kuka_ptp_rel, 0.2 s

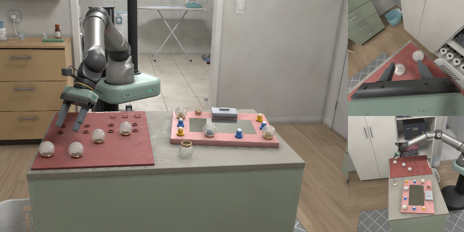R joints 48 55 21 58 -53 44 -119, 623 -546 108, 22 -58 -79, -94 -35 -1, 62. Torso joints 501. Base. Camera 1679 -988 563, -72 60 -35, 63 78 3

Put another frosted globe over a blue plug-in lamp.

PTP_REL {A1 2.79, A2 2.48, A3 0.37, A4 -3.62, A5 0.65, A6 -1.28, A7 -4.27}
